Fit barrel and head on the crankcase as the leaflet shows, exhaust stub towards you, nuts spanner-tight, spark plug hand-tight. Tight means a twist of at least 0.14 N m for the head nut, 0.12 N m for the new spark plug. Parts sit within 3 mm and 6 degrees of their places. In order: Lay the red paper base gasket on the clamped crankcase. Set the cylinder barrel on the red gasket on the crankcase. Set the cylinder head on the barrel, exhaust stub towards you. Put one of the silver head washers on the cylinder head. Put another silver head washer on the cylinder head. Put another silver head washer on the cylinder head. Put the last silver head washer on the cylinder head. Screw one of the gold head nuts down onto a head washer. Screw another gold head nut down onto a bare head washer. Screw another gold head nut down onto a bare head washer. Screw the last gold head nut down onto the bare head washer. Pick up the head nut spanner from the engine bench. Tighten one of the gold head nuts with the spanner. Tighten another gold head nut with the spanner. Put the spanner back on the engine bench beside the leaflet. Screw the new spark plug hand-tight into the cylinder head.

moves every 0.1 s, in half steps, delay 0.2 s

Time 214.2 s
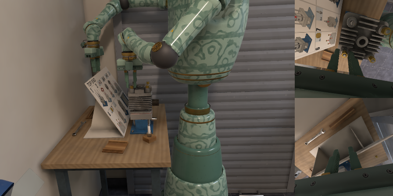C518 R428551555500600500539500592024e467458602 L479562499500600500600500495023e513518437

L502500499500428500500e503502500
L502500499502394499500
L501500502502384499500
L500500500500384500500e501500502
L500498500500384500500
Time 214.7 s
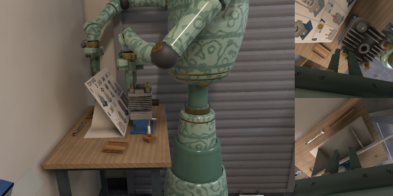C518 R428551555500600500539500592024e467458602 L479562499500600500592500540021e513518437

L503498500500382500500
L502500499500382500500e500502500
L500500500500382500500
L501500502500384500500
L500498500501384502500e503500500
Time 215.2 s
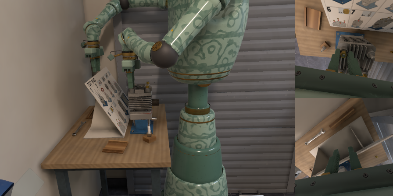C518 R428552555500600500539500592024e467458602 L479562499500600500506500600021e513518437

L502498499501384502500
L502500499502382499500
L500500500502384499500e500502500
L500500500502384499500
L501500502500384500500
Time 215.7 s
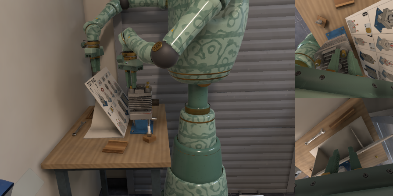C518 R428551555500600500539500592024e467458602 L479562499500600500415500552021e513517436

L502498499500382500500e498500501
L502498499502382499500
L500500500502384499500e501502502
L500500500500384500500
L501500502500384500500
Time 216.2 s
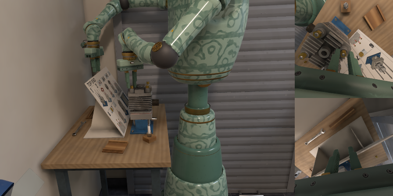C518 R428552555500600500539500592024e467458602 L479562499500600500414500448021e513518436

L503498500500384500500e501500502
L502498499502384499500
L500498500503384500500
L500500500500408500500e500502500
L500500500500456500500
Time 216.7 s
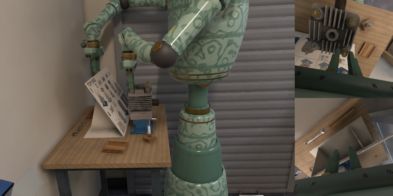C518 R428551555500600500539500592024e467458602 L479562499500600500506500400021e513517436

hold
hold
hold
L502500499500500500489
hold
hold
